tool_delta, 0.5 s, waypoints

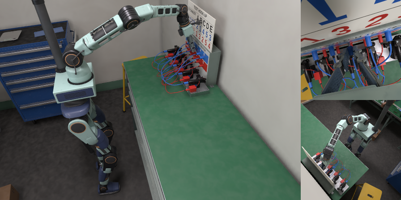R 242 711 1376, 33 94 8, 23 0 -97, 14. Base. Camera 1772, -4 64 77, 100 6 0

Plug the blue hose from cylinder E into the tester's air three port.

R519501505500501500486 B500500500
